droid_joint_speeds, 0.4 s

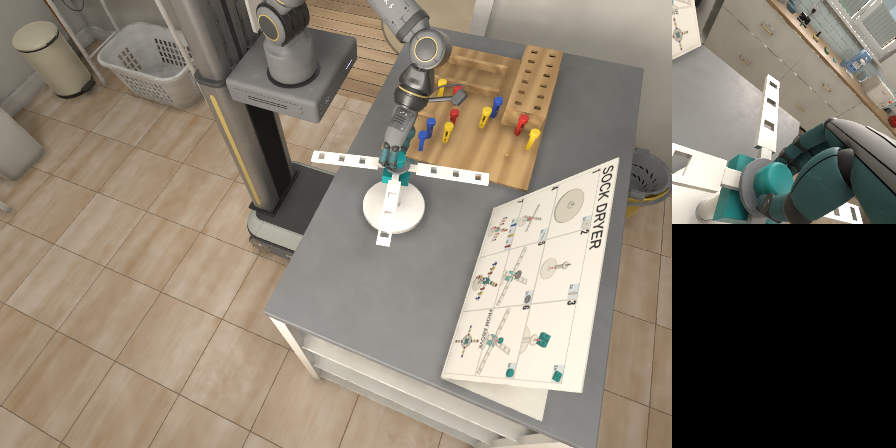R joints 15 25 -9 90 -36 64 98, 452 -268 1041, 1 1 -100, -25 -97 -1, 24, tips 12 19 104, 17 56 106, 3 54 105. Torso joints 586. Base. Camera 595 -787 1717, -26 43 -87, 91 40 -7

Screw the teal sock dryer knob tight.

[0.03, 0.50, -0.12, -0.77, 0.38, 0.80, 0.60, 0.89, -0.007, -0.019, 0.006, 0.000, 0.017, 0.007, -0.002, 0.006, 0.003, 0.000, 0.000, 0.000, 0.000]
